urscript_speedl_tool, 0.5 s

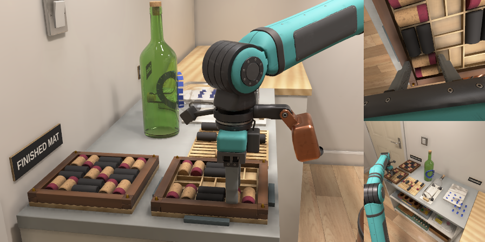R 83 363 692, 0 100 0, 19 0 98, 57. Camera 405, -1 32 95, 100 3 0

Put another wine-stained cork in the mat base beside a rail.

speedl(in_tool([0.006, 0.039, -0.037, 0.00, 0.00, 0.23]), a=5)
rq_move(123)
